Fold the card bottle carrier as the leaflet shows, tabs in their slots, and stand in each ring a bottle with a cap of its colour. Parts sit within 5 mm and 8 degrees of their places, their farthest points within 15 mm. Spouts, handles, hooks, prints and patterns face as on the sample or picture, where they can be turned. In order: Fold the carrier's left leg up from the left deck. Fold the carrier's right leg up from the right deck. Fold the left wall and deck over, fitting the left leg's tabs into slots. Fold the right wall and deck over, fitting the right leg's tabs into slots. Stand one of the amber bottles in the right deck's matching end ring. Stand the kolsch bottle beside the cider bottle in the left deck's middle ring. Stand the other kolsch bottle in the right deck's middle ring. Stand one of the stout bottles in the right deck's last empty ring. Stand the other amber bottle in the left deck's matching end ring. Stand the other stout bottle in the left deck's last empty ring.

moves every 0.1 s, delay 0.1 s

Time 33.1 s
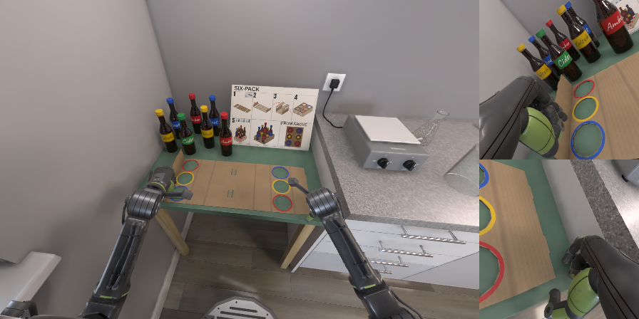C545 R571657333495600496578507563027t516518606i516576608m506544574r490540566l478539559e580629250 L440638357495591540510541409000t521456580i517452624m506457575r490460566l478461560e423632248 E506545

L503545499
L502537499e506501490
L503522499e501500496
L506509499e499500499
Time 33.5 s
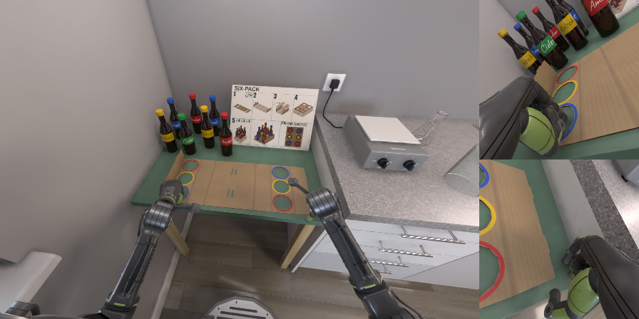C545 R571657333495600496578507563027t516518606i516576608m506544574r490540566l478539559e581629251 L442656357496591540510541409000t521456580i517452624m506457575r490460566l478461560e428634242 E506545

L508504498i500499500e499500500
L508504498i500499500e500500501
Li500499500
hold
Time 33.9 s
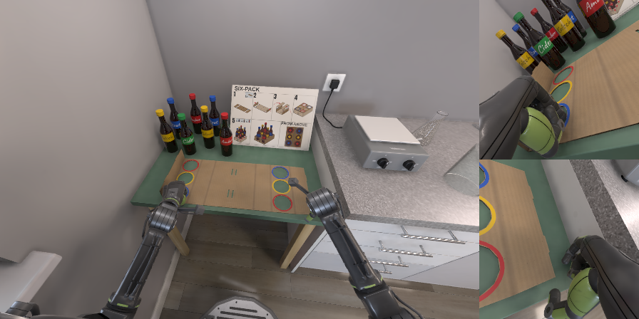C545 R571657334495600496578507563027t516518606i516576608m506544574r490540566l478539559e581629251 L445657357495591541510542410000t521456580i517448625m506457575r490460566l478461560e428634242 E506545

Li501504499
hold
R499502500 Li501505499
R496507501
R495509502 Li501505498
R496507501 Li501507498
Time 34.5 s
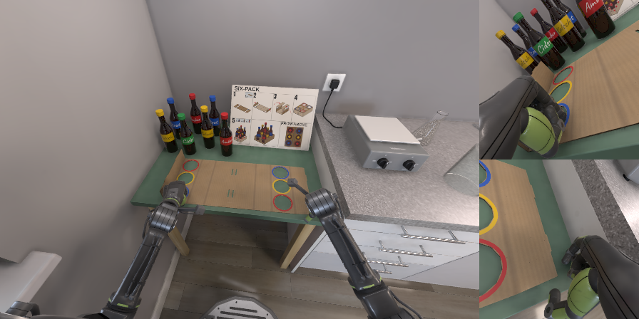C545 R570659334495600496578507563027t516518606i516576608m506544574r490540566l478539559e580629251 L445657357496591541510542410000t521456580i517449625m506457575r490460566l478461560e428634242 E506545

R496505500
R493504500 Li501508497
R491504500 L502504499i501507497
R491503500 L504505498i501507497
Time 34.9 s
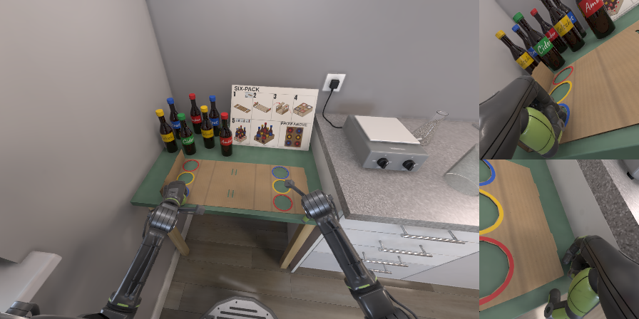C545 R568660335495600497578506562027t516518606i516576607m506544574r490540566l478539559e578630251 L445657357496591542510542410000t521456580i517450625m506457575r490460566l478461560e428634243 E506545

R491503500e498500503 L506506498i501505498
R490504500e498500503 L508506498i501504499
R490503501499499503500 L508506499
R491502501499499506500 L508506499i501506498e499500501
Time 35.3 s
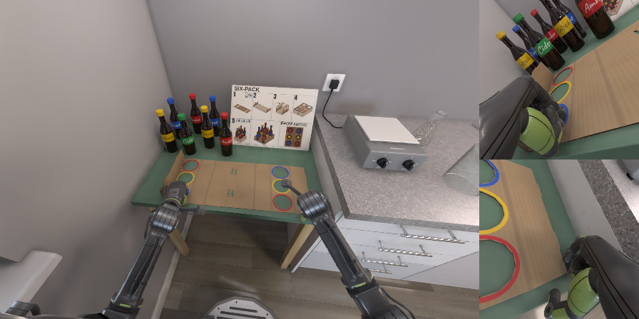C545 R566660335496600497579505562029t516518606i516580607m506544574r490540566l478539559e578630253 L446657357495591542511542410000t521456580i516448626m506457575r490460566l478461560e429634243 E506545

R492500502499498508500i501494501 Li502510496e497499501
R492498502500497511500i501492500 L507507500i502511496
R493496502500497512500i502490500 Li502513495
R493495501500498510500i502488499 Li502514495
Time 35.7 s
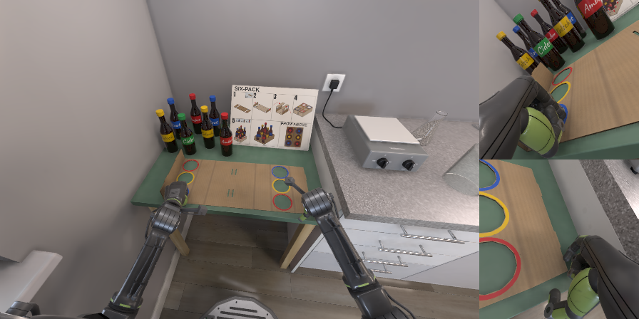C545 R565659335486599497578513561031t516518606i515584609m506544574r490540566l478539559e578630251 L446657357494591542511542410000t521456580i516447626m506457575r490460566l478461560e428634243 E506545

R493495501501498507500i502486498 Li503515494
R493494501i503484497 Li503516494
R492494501500497502500i503483496 L506507499
R491493501i503483495
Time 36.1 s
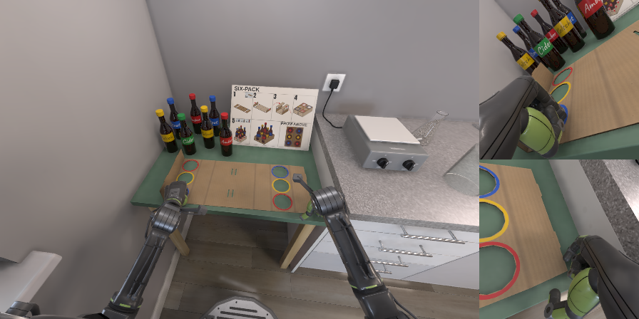C545 R565657335477597498577519561031t516518606i515583610m506544574r490540566l478539559e578630250 L446657357494591542511542410000t521456580i517448626m506457575r490460566l478461560e428634243 E506545

R490493501i503482495 Li502515494
R489494501i503482495 L506507497i502515493
R488494501i503482495
R487494501500497500500 L506508498
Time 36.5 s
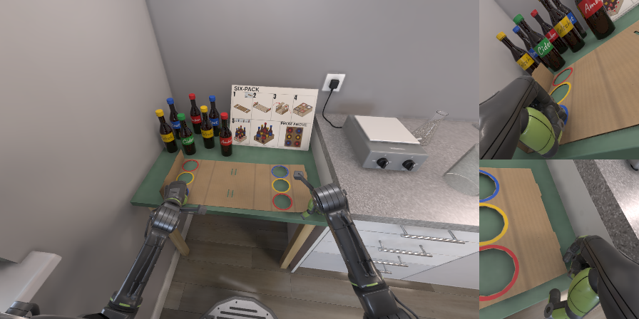C545 R565654335477597498577519561029t516518606i515580608m506544574r490540566l478539559e578629252 L445657357494591542511542410000t521456580i518450625m506457575r490460566l478461560e427634243 E506545

R486494501500497499500i503482494 L510508497i498513494
R485495500499497498500 L510508496
R484496500499496496500i503482495 Li497513494
R483497501499497494500 L508507496i498513494
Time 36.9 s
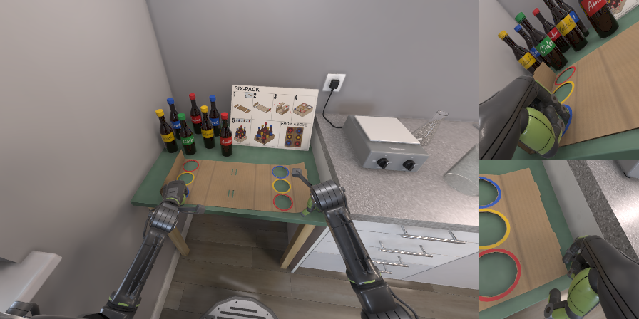C545 R564651335480598498578517560027t516518606i516575606m506544574r490540566l478539559e577629254 L444657357494590542511543410000t521456580i522453624m506457575r490460566l478461560e427634243 E506545

R488503499498497493500i502489498 Li499512494
R501510496497497492500i501492500 L502506497i502513494
R514513497498499493500i500498502 L500505497
R519515497i500501502m500500501 L499505497i503513494
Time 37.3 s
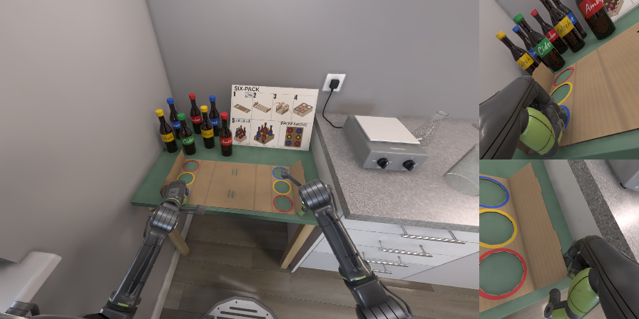C545 R563651335492600497578509562021t516518606i518565603m506544573r490540566l478539559e577629256 L446657357495591542511542410000t521456580i518455624m506457575r490460566l478461560e427634243 E506545

R516514497i499504503m500500501 L499504497i503511495
R509513498i499506502
R503508499i499509502
Ri499508501 Li502508496
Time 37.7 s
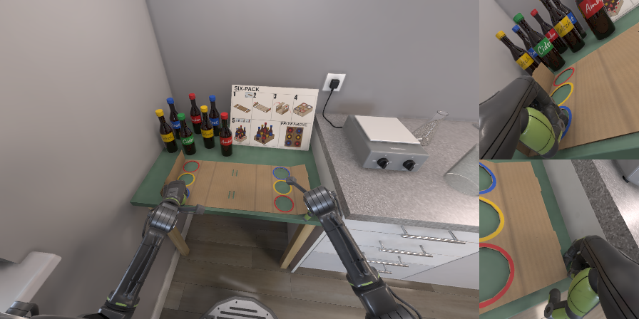C545 R569657334494600495578508562023t516518606i517568607m506544574r490540566l478539559e580629252 L445657357496591542510542410000t521456580i518458622m506457575r490460566l478461560e426633243 E506545

Li502507496
hold
Li501506497
R498501498 L501505496
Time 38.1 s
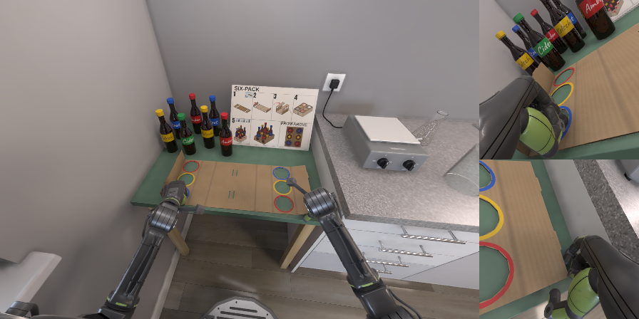C545 R569658334494600495578507562027t516518606i516576608m506544574r490540566l478539559e580629251 L445657357496591542510542410000t521456580i518458622m506457575r490460566l478461560e426633243 E506545

R495504497m499499500e501500499 L504506494
R491502498 L506506493
R489496500 L507507495
R489489501 L506507497
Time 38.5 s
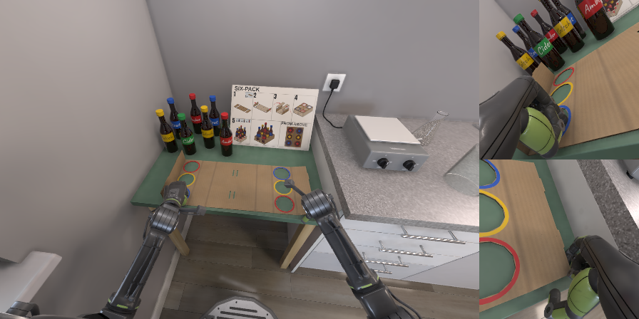C545 R567659333494600495578507562027t516518606i516576608m506543574r490540566l478539559e580629251 L446657356496591542510542410000t521456580i518457623m506457575r490460566l478461560e427634242 E506545

R488484501 L504507497
R485481502i500498499
R481480502 L502507498
R476482502500497500500i501496498m501500501 Li501507497
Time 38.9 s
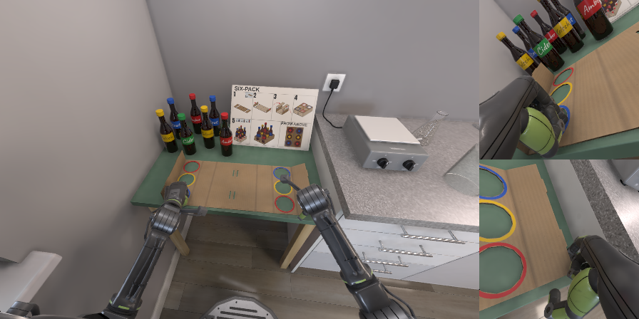C545 R562652334495600496579507561028t516518606i516579609m505543574r490540566l478539559e576629257 L447657356495591542510542410000t521456580i518456623m506457575r490460566l478461560e428634242 E506545

R472485502500493500500m501501501 L502506498
R468491502500490500500i501493497 L501506498
R468498503500488500500i501493498 L500505498i500505497
R470506502500487500500i501494498 L500505498i500504498
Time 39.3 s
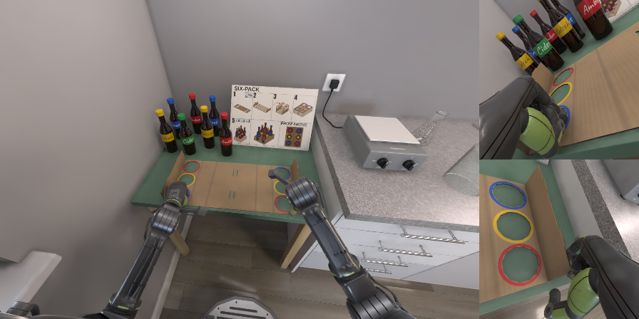C545 R552647335495600495574507567028t516518606i516579608m506543574r490540566l478539559e572628260 L447657356495591542510542410000t521456580i518456623m506457575r490460566l478461560e427634242 E506545

R474512500500488501500i501495499e498501499 L500505498i500505498
R479516499500488501500e500501496 L499505498i501506497
R484519500500489500500e501502494 Li500505497
R488519500500491500500i500498501 Li500503498
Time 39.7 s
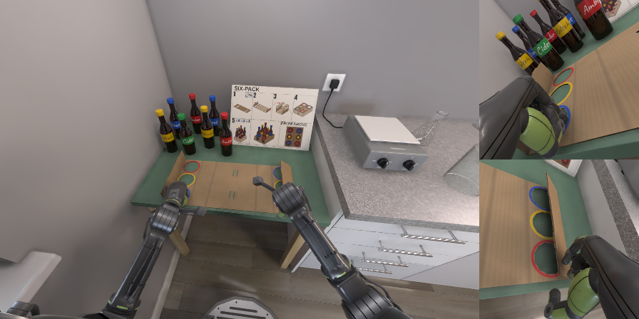C545 R542651335496600495560507579026t516518606i517574606m506544575r490540566l478539559e570629260 L446657356496591542510542410000t521456580i518457623m506457575r490460566l478461560e427634242 E506545

R493518500500494500500i500500501 Li500505498
R497513499500496501500
R500506499i500502501 Li501506497
Ri499503503 Li500505497
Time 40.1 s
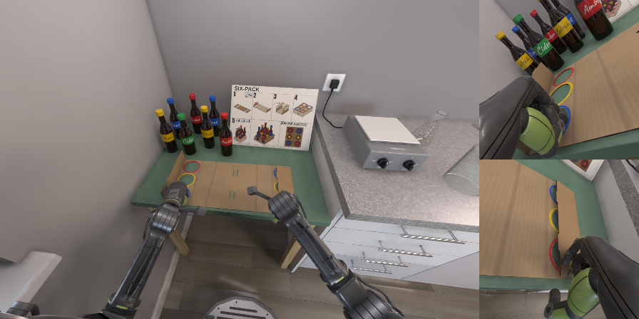C545 R538658336497600495552506585025t516518606i517573605m506544575r490540566l478539559e571630258 L446657356496591542510542410000t521456580i518457623m506457575r490460566l478461560e427634242 E506545

Ri499503504
Ri499504504 Li501506497
Ri499505504
Ri499506504
Li501507497
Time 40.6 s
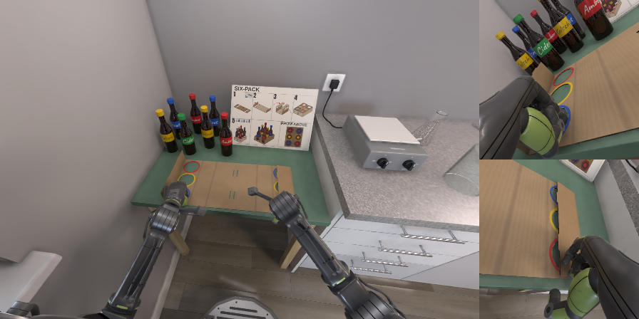C545 R538658336496600495552506585026t516518606i517573606m506544575r490540566l478539559e571630257 L446657356496591542510542410000t521456580i518456623m506457575r490460566l478461560e427634242 E506545

R501500499i499507504 Li501508497
R504491499i499507505 Li502509496
R510483499501499498500i499507504
R517477498507498495500 Li501506497
R524480496511496494500i499501500 L500505497i500504498
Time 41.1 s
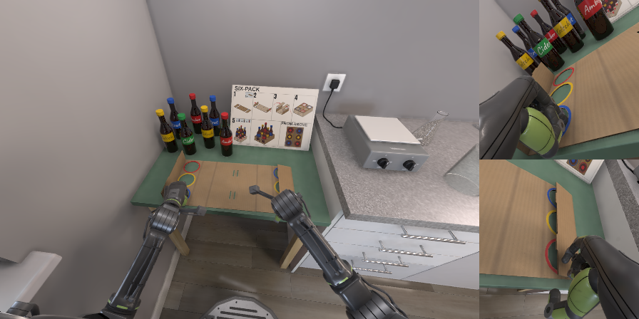C545 R541652335498600497551503586029t516518606i516580611m506544575r490540566l478539559e575629256 L447656356496591542510542410000t521456580i518458622m506457575r490460566l478461560e427634242 E506545

R530486495512495494500 Li500503498
R534490496511496494500i500498498e536493478
R535492496511496494500i501497498e537490477
R532489496510496495500i501497498
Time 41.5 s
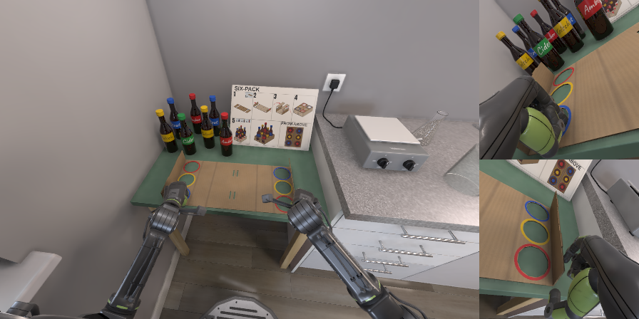C545 R555647334508599515544483588029t516518606i515579609m506544575r490540566l478539559e589626247 L446657356496591542510542410000t521456580i518457622m506457575r490460566l478461560e427634242 E506545

R528480496510497496500
R521476498509498496500i500498499 Li501505498
R512480499506499497500 Li501506497
R506486500504500498500 Li501507497
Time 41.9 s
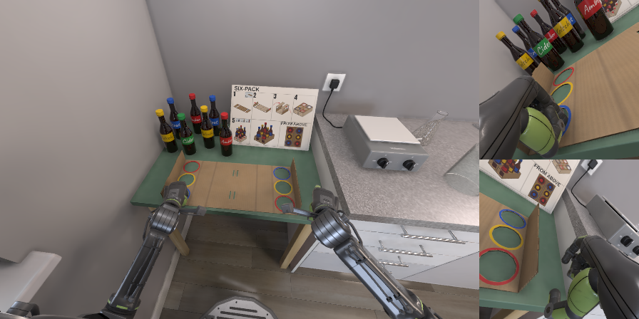C545 R565640333512595528539469587028t516518606i516577608m506544575r490540566l478539559e597622242 L446656356496591542510542410000t521456580i518456623m506457575r490460566l478461560e427634242 E506545

hold
hold
Li501507496
hold
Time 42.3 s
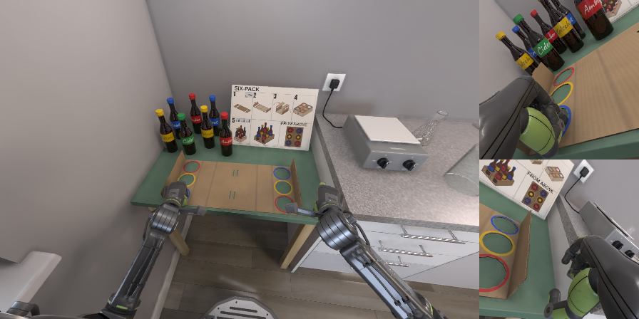C545 R567636333514594531538466586027t516518606i516576607m506544575r490540566l478539559e599621241 L446656356496591542510542410000t521456580i518457623m506457575r490460566l478461560e427634242 E506545

Rt504502501i500503502
Rt526515504i500519507m499502516r500500505l500500501
Rt546535497i503544504m497526544r498509535l500500516 Li502508497
Rt546553483i506552494m497578544r493551554l493522541
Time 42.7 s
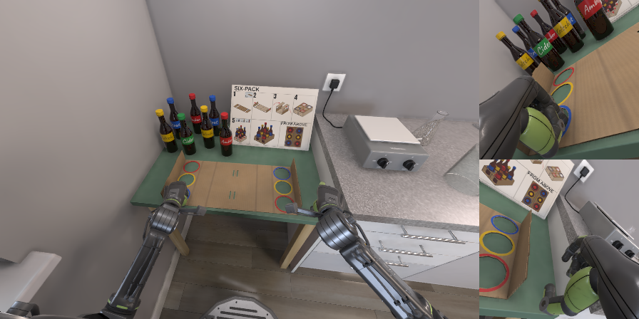C545 R567636333514594531539466586026t533526610i516589614m506544586r490539570l478539560e599621241 L446656356496591542510542410000t521456580i518457622m506457575r490460566l478461560e427634242 E506545

Rt524561469i508541485m499598513r492595529l481565536 Li502508496
Rt495553470i508519489m501579481r494587499l482576510 Li502509495
Rt486532481i505509492r500548482l488557485 Li502508496
Rt490512494i501500501m501511490r501513491l497522486 Li502508496
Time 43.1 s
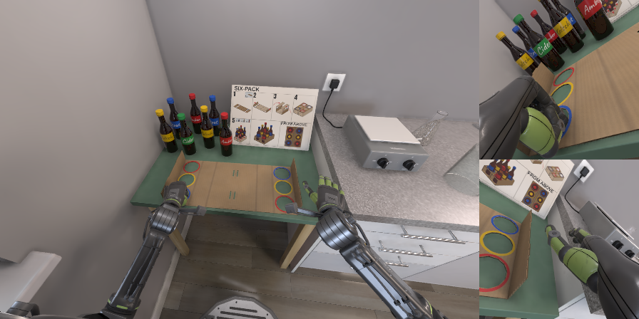C545 R567636333514594531539466586032t567595578i525639602m504647609r482632609l461607598e599621241 L446656356496591542510542410000t521456580i518459622m506457575r490460566l478461560e427634242 E506545

Rt496494506i494479517m499483512r501494504
Rt493479512i491446528m499428519r502457516l501484510
Rt482466512i492421520m501399486r505415497l510442512 Li502507497
Rt471458501i497436507m503421455r506417460l517423482
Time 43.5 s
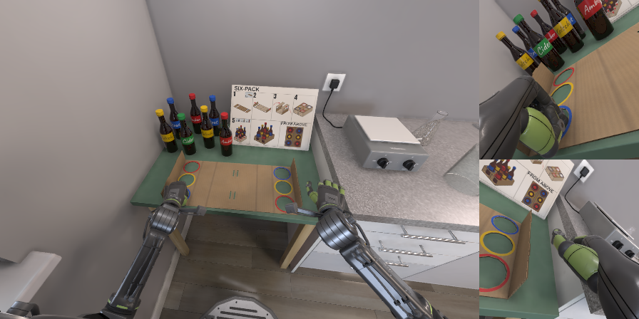C545 R567636333514594531539466586000t555588586i518603625m503600625r484608619l460608597e599621241 L446656356496591542510542410000t521456580i518459622m506457575r490460566l478461560e427634242 E506545

Rt472464493i501463497m502466455r505452451l514443463 Li501506497
Rt481477493i501489498m501494479l510480462
Rt491491497i500497499m500499494 Li501506497
Rt496496498i500498500r500500494l501500493 Li499504498
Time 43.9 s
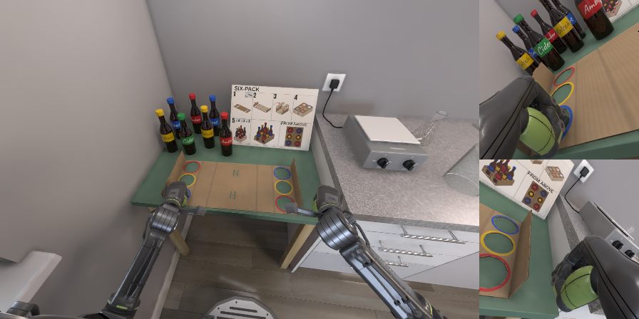C545 R567636333514594531539466586000t524547582i517553626m506544576r490540571l477539563e599622241 L446656356496591542510542410000t521456580i520459622m506457575r490460566l478461560e427634242 E506545

R500499500i501495499l500500498 Li499503498
L497503499i499501499
R499498500500499500500t499499500 L492499501i499500499
R498498500501498500500 L489491501i498499500
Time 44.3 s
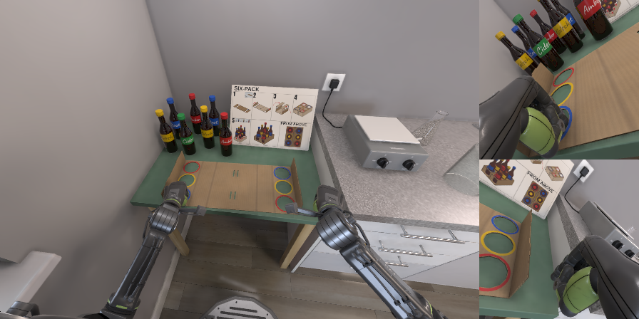C545 R567636333514594531538466586000t521545580i518548625m506543575r490540566l478539560e599621241 L445656356496591541510541409000t521456580i519460621m506457575r490460566l478461560e426633242 E506545

R498498500 L489479500
R499498500501499499500 L490466497500499500500i498495503
R499498500501498499500 L493456494i499494503e486495508
R499498500501498500500 L491457493500498500500e485494508
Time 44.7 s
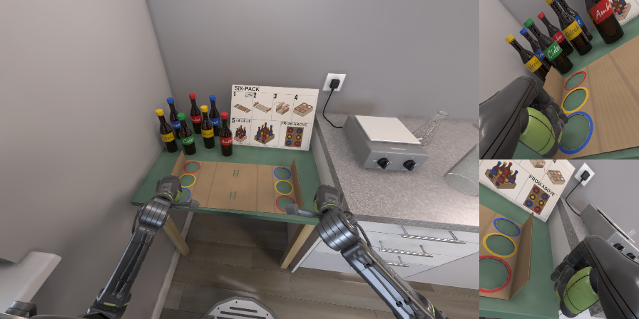C545 R567635334514593533535464586000t521544580i518548624m506543575r490540566l478539560e600621240 L441643355495591541511541409000t521456580i517454624m506457575r490460566l478461560e421632245 E506545

R499499500501498500500 L483464494501497499500e486495505
R499499500 L472476495502496498500
R499498499501498500500 L461490497503495497500
L458503498503494497500
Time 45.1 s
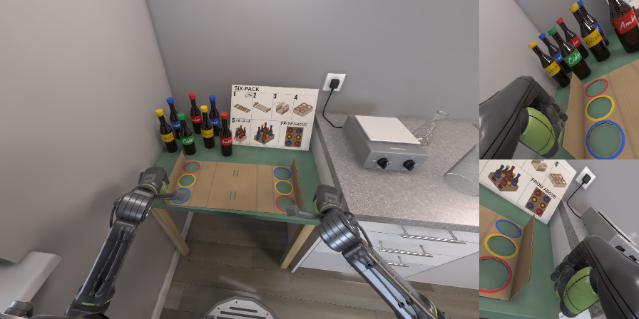C545 R566635334513593535533463587000t521544580i518548624m506543575r490540566l478539560e601620239 L430633353495590543518543411000t521456580i517452625m506457575r490460566l478461560e414629244 E506545

R499498500501498500500 L464513499503495498500
R499498500501498499500 L476523499502496499500
R500498500501499499500 L490534499
R500499500501499500500 L499535499
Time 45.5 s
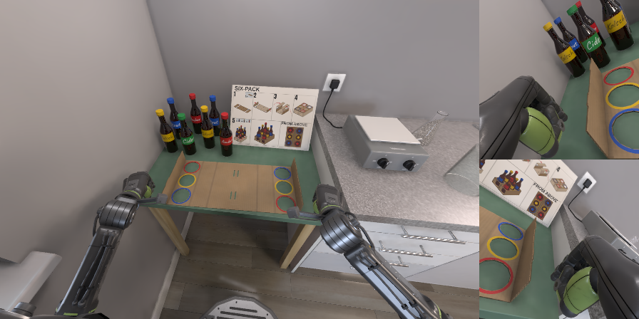C545 R566635334513592536531462587000t521544580i518548624m506543575r490540566l478539560e602620239 L419641353495589545524544414000t521456580i517452625m506457575r490460566l478461560e412628239 E506545

R500499500501498500500 L501525499501500500500
R499498500501498500500 L501514499
R499498500501498500500 L501505499
R499498500
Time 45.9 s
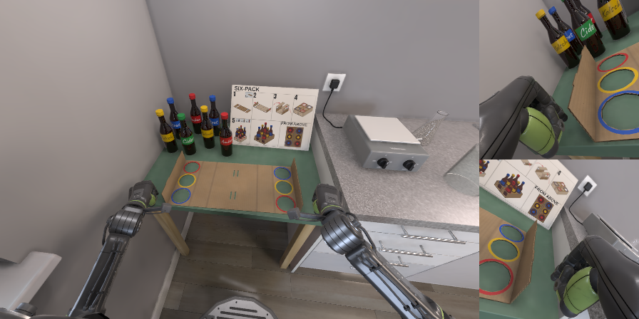C545 R565634334512592538529461587000t521544580i518548624m506543575r490540566l478539560e602619239 L419651353495589545524545414000t521456580i517452625m506457575r490460566l478461560e416630235 E506545

R499498500501499500500
R499498500501498500500
R500499500501498499500
R500499500501498499500
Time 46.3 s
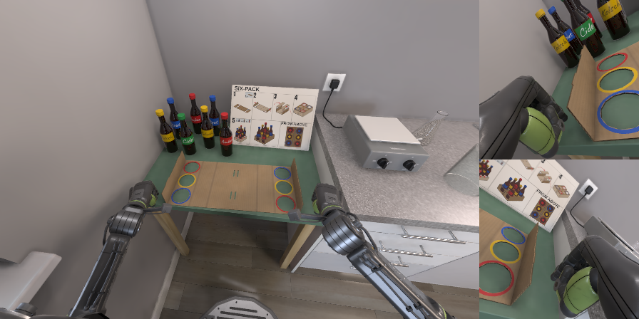C545 R565634335511591539526459588000t521544580i518548624m506543575r490540566l478539560e603619238 L419651353495589545524545414000t521456580i517452625m506457575r490460566l478461560e416630235 E506545

R499499500
R499498500501499500500
R499498500501498500500
R500498500501498500500
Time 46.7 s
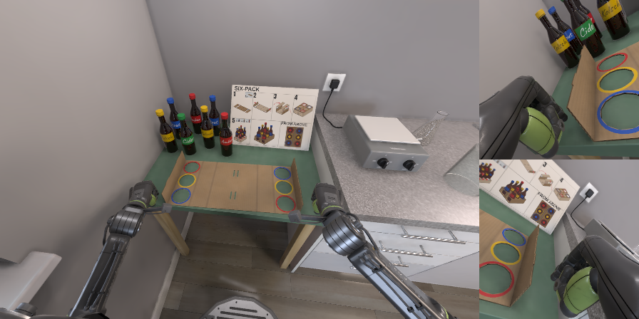C545 R565633335511591541524458588000t521544580i518548624m506543575r490540566l478539560e604618238 L419651353495589545524545414000t521456580i517452625m506457575r490460566l478461560e416630235 E506545

R499498500501498500500
R499498500
R499499500501499500500
R499498500501498500500
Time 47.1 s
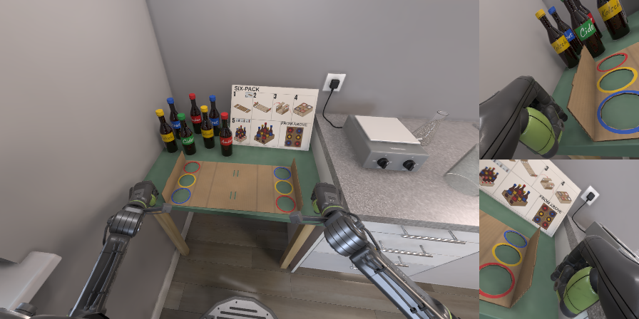C545 R564633335510590542522457588000t521544580i518548624m506543575r490540566l478539560e604618238 L419651353495589545524545414000t521456580i517452625m506457575r490460566l478461560e416630235 E506545

R500498500501498500500
R500498500501498499500
R499499500501498499500
R493498501502496500500e503497502
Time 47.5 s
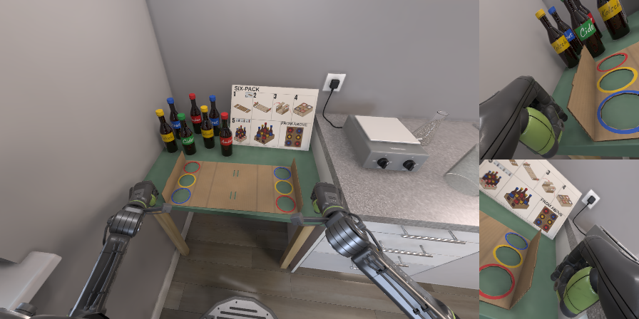C545 R564633336510590543518456588000t521544580i518548624m506543575r490540566l478539560e605617237 L419651353495589545524545414000t521456580i517452625m506457575r490460566l478461560e416630235 E506545

R485499501502493500500
R476499502502489500500
R466499504502485500500
R460501504503482500500
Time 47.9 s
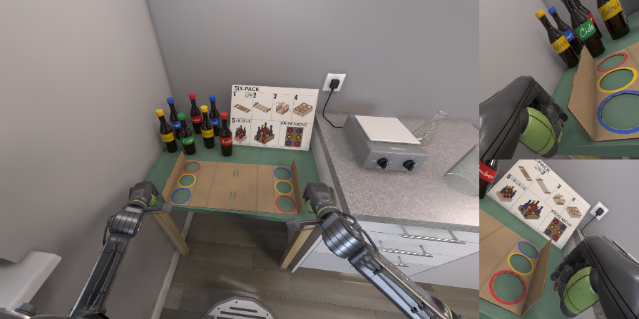C545 R553632337502588547504453588000t521544580i518548624m506543575r490540566l478539560e605617240 L419651353495589545524545414000t521456580i517452625m506457575r490460566l478461560e416630236 E506545

R459504504503481501500
R459507504502482501500
R459511504502482501500e495501515
R460515504502481501500
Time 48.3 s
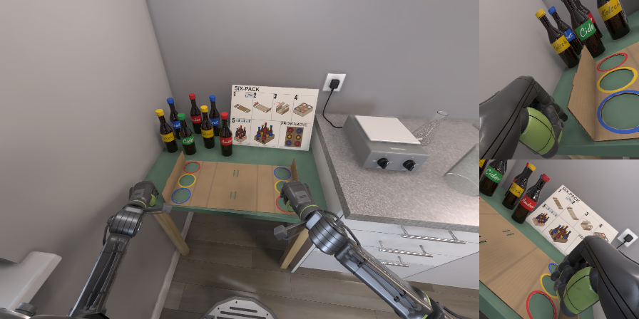C545 R534636340488586549480450584000t521544580i518548624m506543575r490540566l478539560e602618246 L419651353495589545524545414000t521456580i517452625m506457575r490460566l478461560e416630235 E506545

R461518504502481501500
R460519504502482501500
R460520504502482501500
R467521504502485501500
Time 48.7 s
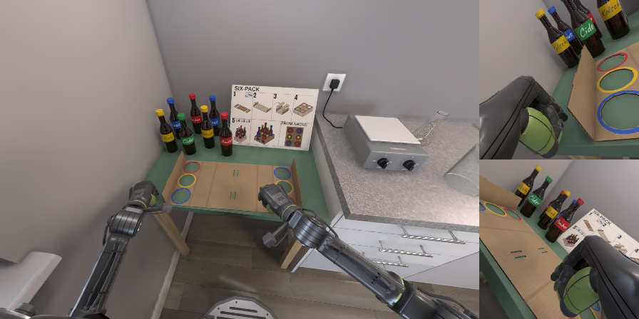C545 R518643342476585547460447575000t521544580i518548624m506543575r490540566l478539560e599619251 L419651353495589545524545414000t521456580i517452625m506457575r490460566l478461560e416630235 E506545

R478522502501490501500
R488522500501494501500
R496519499
R500517498
